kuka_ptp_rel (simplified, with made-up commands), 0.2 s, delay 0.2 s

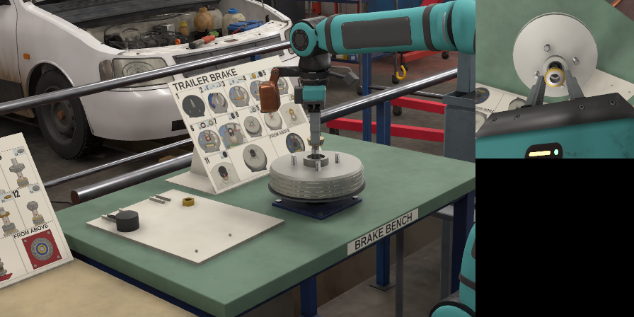R joints 16 -18 115 0 82 -39, 459 -113 966, 0 0 -100, -40 92 0, 38. Camera -313 1446 1466, 51 -81 -30, -85 -52 -5

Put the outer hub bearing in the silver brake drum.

PTP_REL {A1 0.02, A2 0.01, A3 0.57, A4 0.00, A5 -0.58, A6 -0.03}
GRIP(32.5)
